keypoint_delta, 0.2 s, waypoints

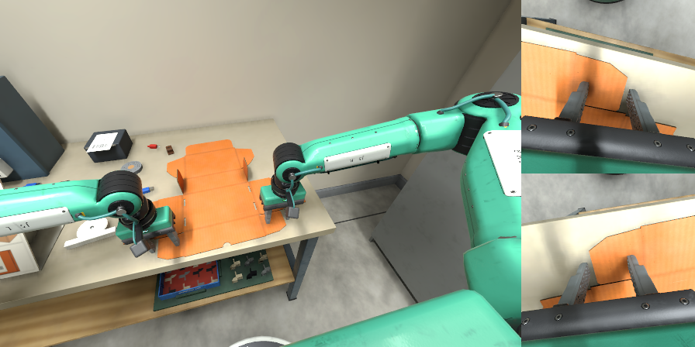R 50 512 356, -7 100 -1, -96 -7 -27, 51. L -254 512 270, 7 100 2, -96 7 -28, 52. Base. Camera 527, 0 69 73, 100 0 0

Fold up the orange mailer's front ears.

R493499497493501498501500500 L505500501508501501499500498 B500500500
